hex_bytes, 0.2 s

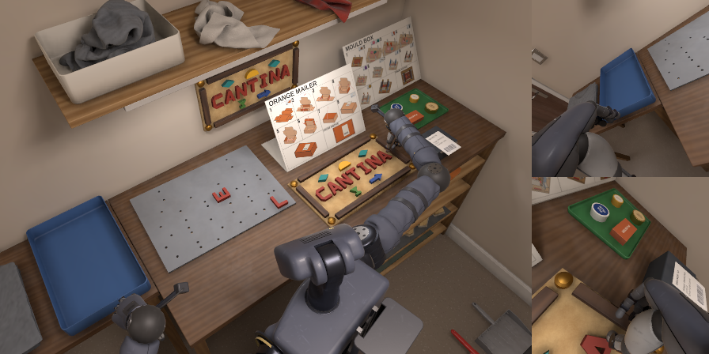R 479 1204 1160, -15 98 -9, 78 18 59, 11, tips 15 26 124, 16 60 123, 7 43 74, -10 40 66, -22 39 59. L -326 995 381, 0 100 0, 74 0 -67, 96, tips 15 12 123, 21 -106 124, 4 -106 125, -13 -107 122, -28 -104 102. Base. Camera 1246, -2 76 65, 100 3 0

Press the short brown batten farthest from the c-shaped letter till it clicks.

800800800800800800CEA8008008008018258058008008008008008008008008007FB8007FF800800800000800800800800800800800800800800800800800800800800800800
